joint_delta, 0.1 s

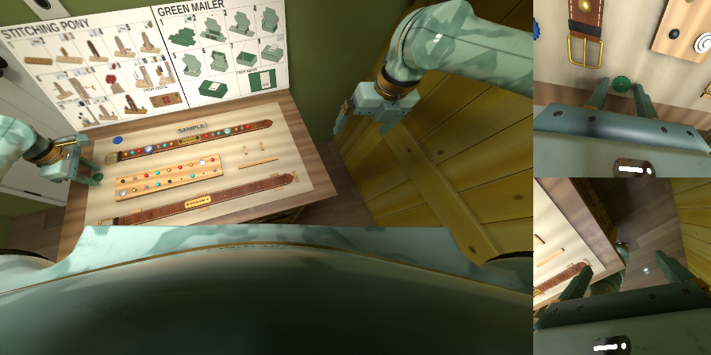R joints 87 55 -86 118 121 -110 98, 409 -240 1028, -1 0 -100, 0 -100 0, 110. L joints -2 61 5 89 95 -107 -43, 344 558 877, -1 0 -100, -96 -28 1, 44. Torso joints 384. Base. Camera 110 1 1397, 40 0 -92, 0 -100 0

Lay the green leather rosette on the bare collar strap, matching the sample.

R500500500499500500500500 L501489498492483513483500 B500500500
